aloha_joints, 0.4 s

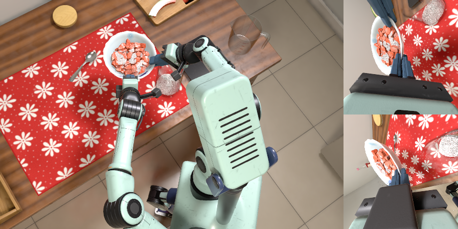R joints 48 -20 -16 123 52 48 -12, 204 -467 242, 71 1 -70, -70 -1 -71, 6. L joints -32 53 45 80 118 -34 -76, 272 -381 242, 17 -73 -66, -13 65 -75, 6. Torso joints 266. Camera 128 215 1658, -1 -33 -94, -98 -19 8
[-0.561, 0.922, 0.788, 1.402, 2.067, -0.600, -1.334, 0.06, 0.835, -0.345, -0.274, 2.139, 0.903, 0.837, -0.213, 0.06, 0.266]

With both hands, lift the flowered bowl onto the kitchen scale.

[-0.737, 0.978, 0.757, 1.385, 2.042, -0.565, -1.244, 0.00, 0.906, -0.332, -0.562, 2.109, 0.912, 1.024, -0.368, 0.00, 0.267]
